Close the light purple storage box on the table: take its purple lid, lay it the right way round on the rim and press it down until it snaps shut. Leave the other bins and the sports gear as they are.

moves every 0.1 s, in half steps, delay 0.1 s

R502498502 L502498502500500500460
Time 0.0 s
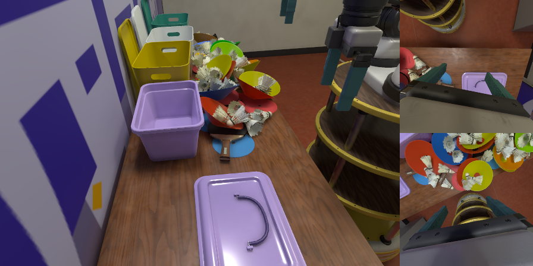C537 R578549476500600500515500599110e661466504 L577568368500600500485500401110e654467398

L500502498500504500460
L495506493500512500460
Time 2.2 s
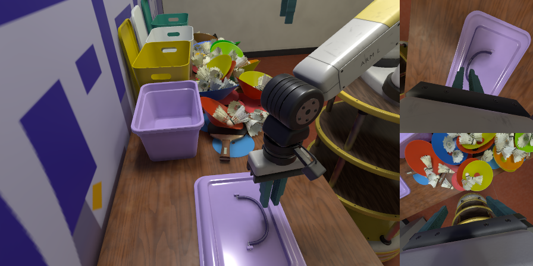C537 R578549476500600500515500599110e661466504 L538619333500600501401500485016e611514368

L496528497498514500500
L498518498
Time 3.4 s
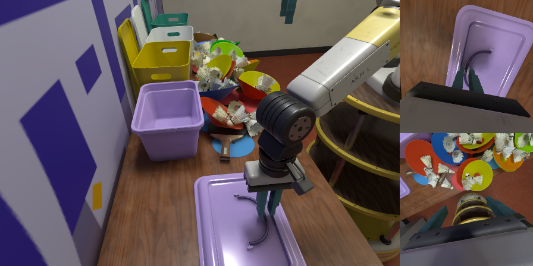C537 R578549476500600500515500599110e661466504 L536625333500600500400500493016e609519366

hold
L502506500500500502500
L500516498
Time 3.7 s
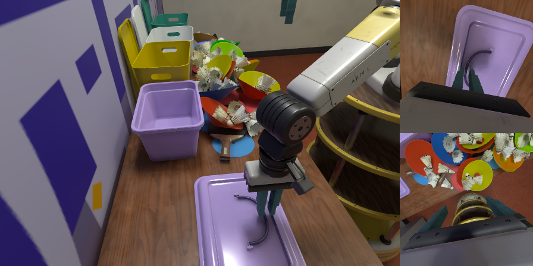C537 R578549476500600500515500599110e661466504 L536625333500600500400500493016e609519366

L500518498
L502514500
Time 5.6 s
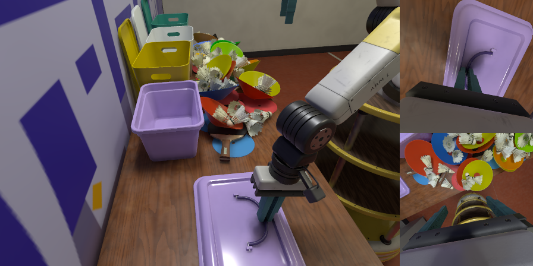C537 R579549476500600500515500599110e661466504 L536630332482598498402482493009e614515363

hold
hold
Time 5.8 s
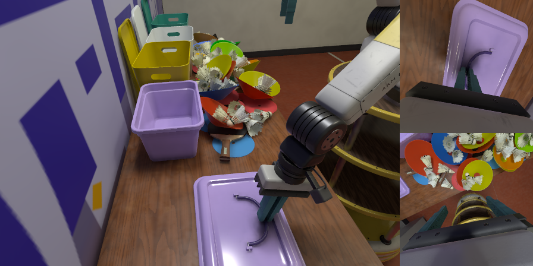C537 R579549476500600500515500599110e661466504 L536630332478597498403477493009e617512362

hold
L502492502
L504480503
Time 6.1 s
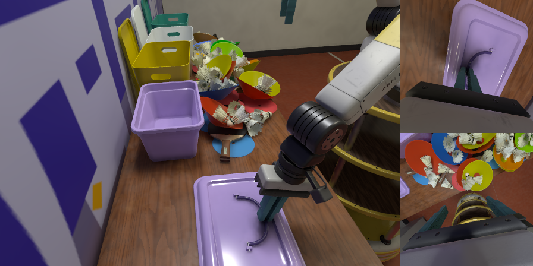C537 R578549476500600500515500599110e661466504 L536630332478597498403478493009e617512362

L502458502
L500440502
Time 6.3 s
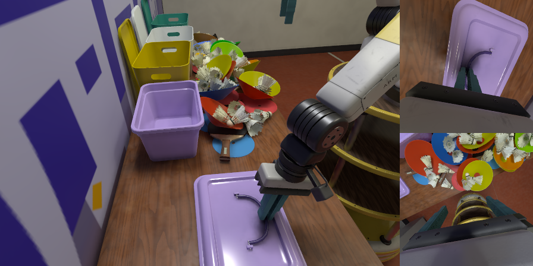C537 R578549475500600500515500599110e661466504 L536628332478597498403478493009e618511362

L500422502
L502408502
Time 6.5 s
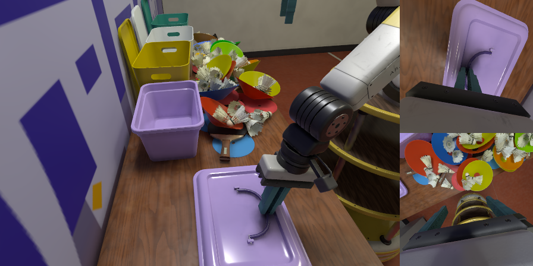C537 R578549476500600500515500599110e661466504 L536621332478597498403478493009e619508363

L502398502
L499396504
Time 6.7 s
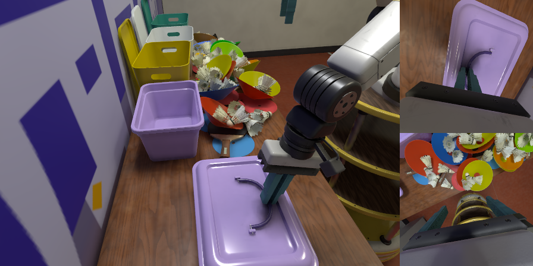C537 R578549476500600500515500599110e661466504 L536610332478597498403478493009e622503365

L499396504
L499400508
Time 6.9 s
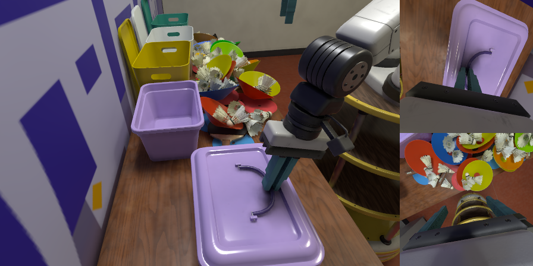C537 R578549476500600500515500599110e661466504 L536599333478597498403478493009e625499367

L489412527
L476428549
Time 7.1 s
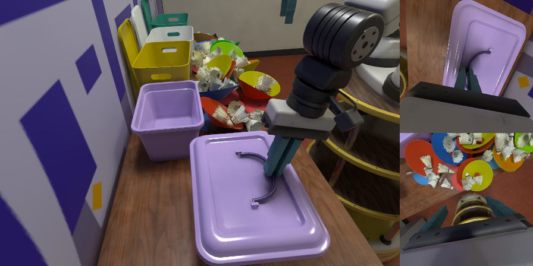C537 R579549476500600500515500599110e661466504 L535589334477597498403477493006e627495369

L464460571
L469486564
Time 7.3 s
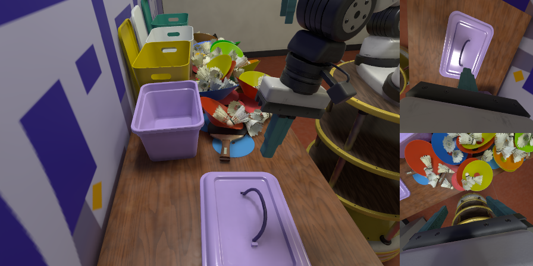C537 R579549476500600500515500599110e661466504 L532582340477597498403477493000e627492373

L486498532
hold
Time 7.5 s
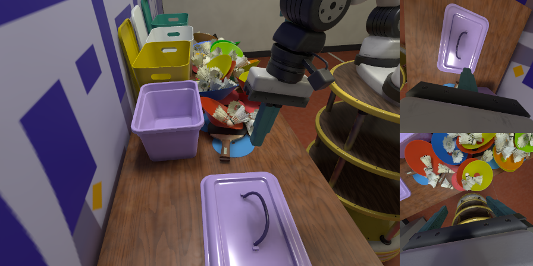C537 R578549476500600500515500599110e661466504 L528581346477597498403477493000e625492376

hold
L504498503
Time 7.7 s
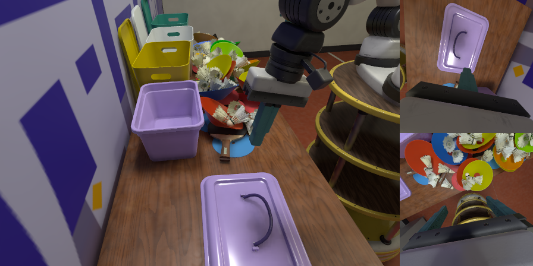C537 R578549475500600500515500599110e661466504 L528581346477597498403477493000e625492376

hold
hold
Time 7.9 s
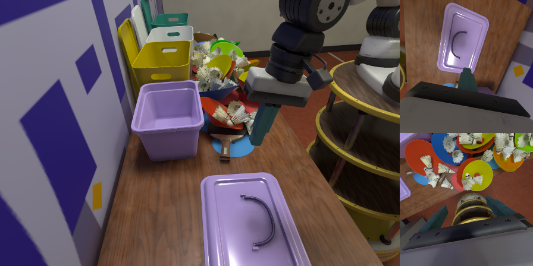C537 R578549476500600500515500599110e661466504 L528582346477597498403477493000e625492376

L507506497500500498515
L512518492501500494500
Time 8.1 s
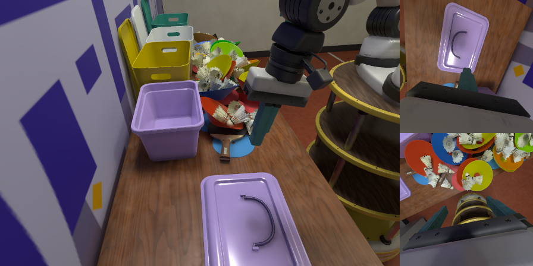C537 R578549476500600500515500599110e661466504 L529582346477597498403477493000e625492376

L515536484499502492500
L520552477500502490500
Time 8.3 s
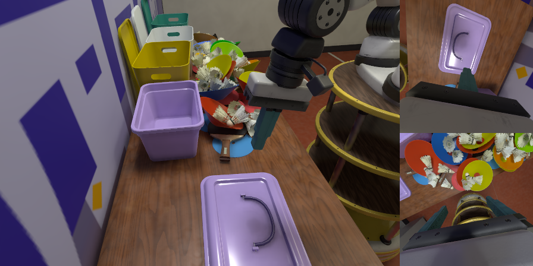C537 R578549476500600500515500599110e661466504 L530585345480598499402480494000e624493375

L525566472500502488500
L528578468500502488500
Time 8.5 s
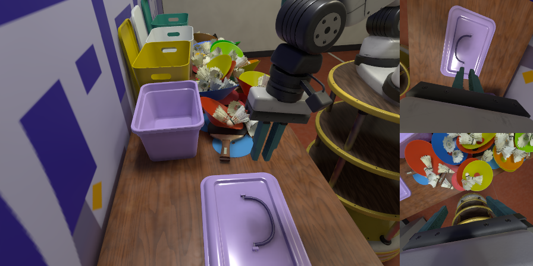C537 R578549476500600500515500599110e661466504 L532591342484599499401484494015e622496373

L525584470500502488500
L525584472502502488500
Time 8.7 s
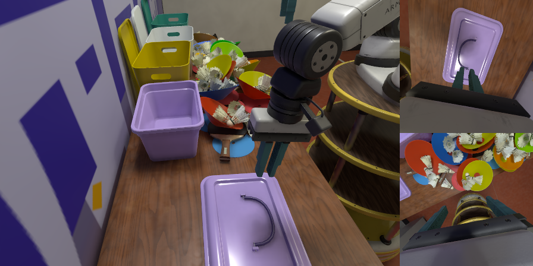C537 R578549476500600500515500599110e661466504 L535601338489599499401489495015e619500371

L522580477502502490500
L520574479500502490500
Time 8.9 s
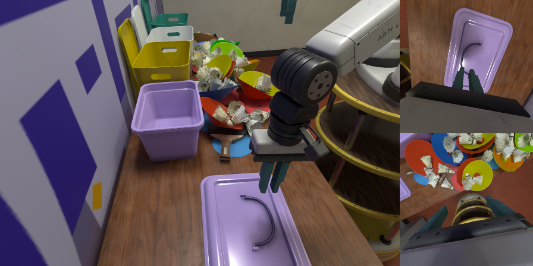C537 R578549476500600500515500599110e661466504 L537610335494600500400494496015e617506368

L515562486500502490500
L512548490499500494500
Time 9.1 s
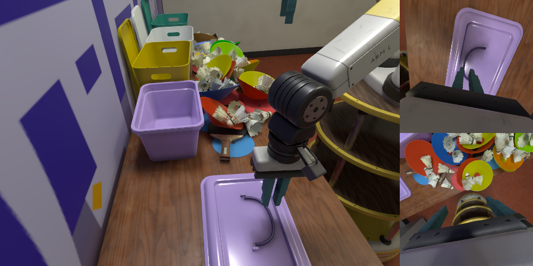C537 R578549476500600500515500599110e661466504 L539618333498600500400498497015e614511366

L509532493498500498500
L507520497
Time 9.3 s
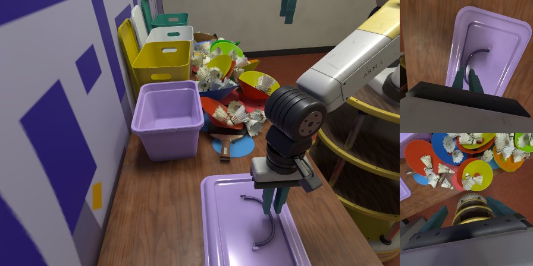C537 R578549476500600500515500599110e661466504 L540623332500600500400500497015e612516365

hold
L502500500
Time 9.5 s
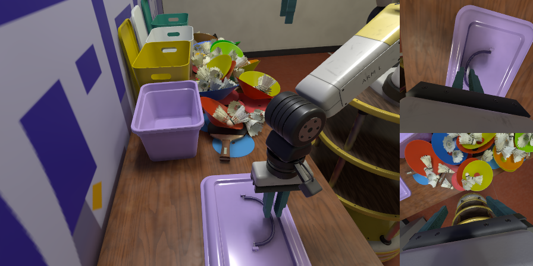C537 R578549476500600500515500599110e661466504 L540625332500600500400500497015e612517365

hold
hold
L502504502
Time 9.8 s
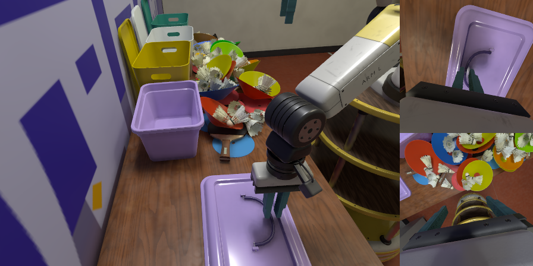C537 R578549476500600500515500599110e661466504 L540625331500600500400500497015e612517364

L500512502
L500516500
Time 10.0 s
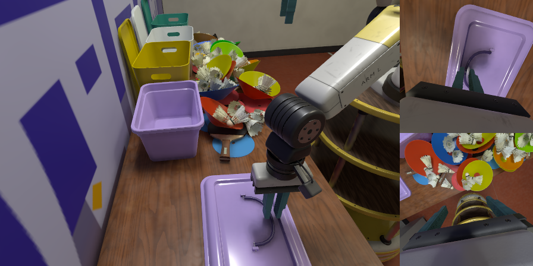C537 R578549476500600500515500599110e661466504 L540626331500600500400500497015e612517364

L502514500
L504512503
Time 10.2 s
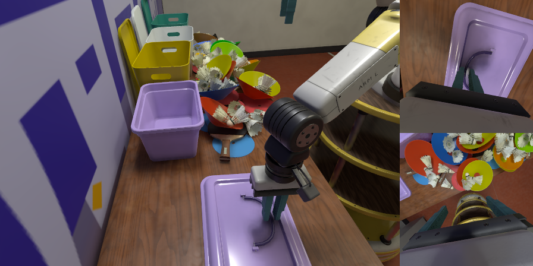C537 R578549476500600500515500599110e661466504 L540628331500600500400500497015e611519364

L504510503
hold
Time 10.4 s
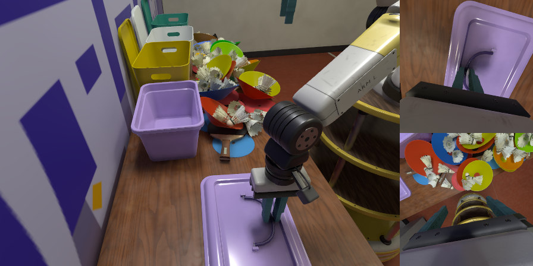C537 R578549476500600500515500599110e661466504 L540630331500600500400500497015e611520364

hold
L502498500500500500485
hold
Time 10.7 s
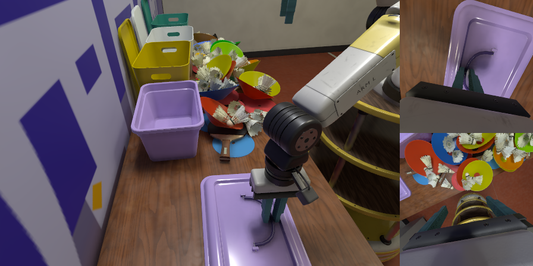C537 R578549476500600500515500599110e661466504 L540630331500600500400500497015e611520364

hold
hold
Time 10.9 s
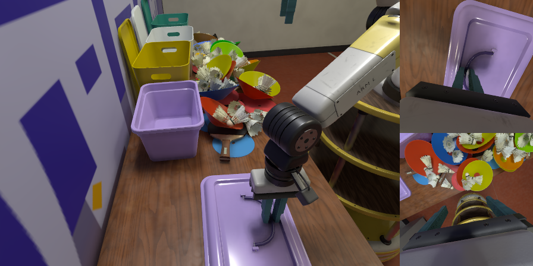C537 R578549476500600500515500599110e661466504 L540630331500600500400500497015e610520364

L502498502
hold
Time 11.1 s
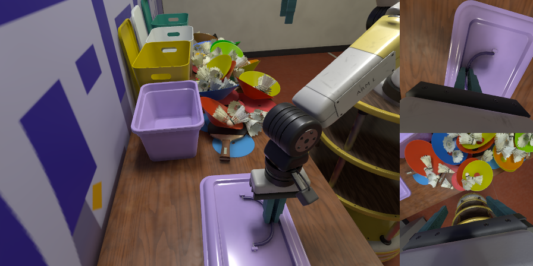C537 R578549476500600500515500599110e661466504 L540630331500600500400500497009e610520364

L502498502500500502500
L502500502500500514500
L502502502500500526500
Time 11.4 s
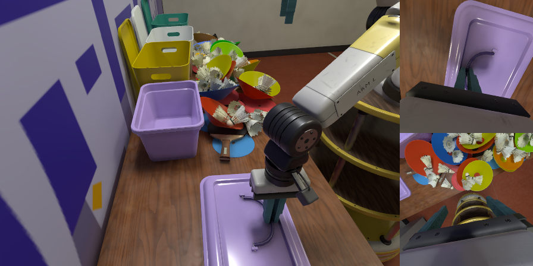C537 R578549476500600500515500599110e661466504 L540630331500600500400500497009e611520364

L502500502499500530500
L502500502499500528500
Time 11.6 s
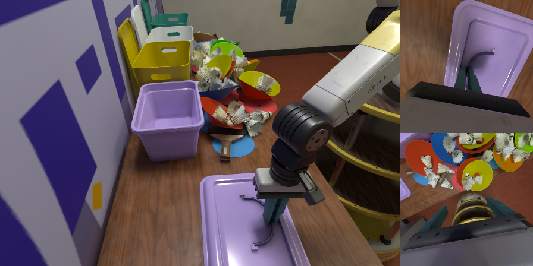C537 R579549476500600500515500599110e661466504 L540630331491600500400491497009e615516362

L502500502501500518500
L502502502
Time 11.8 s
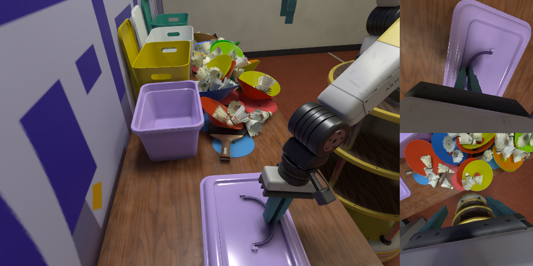C537 R579549476500600500515500599110e661466504 L539630331480598499402480497009e619512360

hold
hold
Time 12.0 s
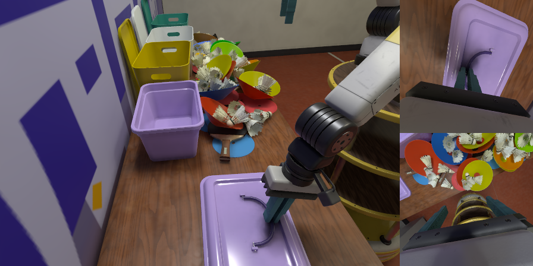C537 R578549476500600500515500599110e661466504 L539630331478597499403478497009e620511360

L502492502
L502480502
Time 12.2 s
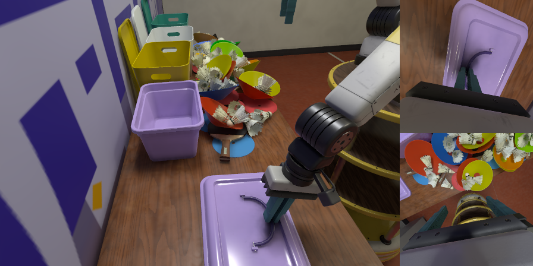C537 R578549476500600500515500599110e661466504 L539630331478598499403478497009e620511360

L500458502
L502438502
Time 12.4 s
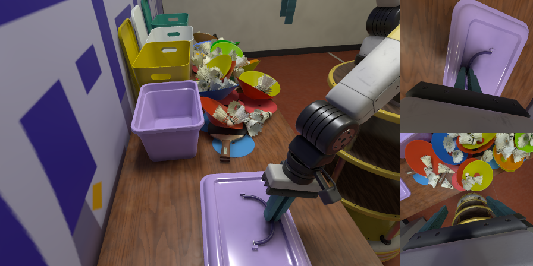C537 R578549475500600500515500599110e661466504 L540628331478598500402478497009e621510360

L502418502
L500406502
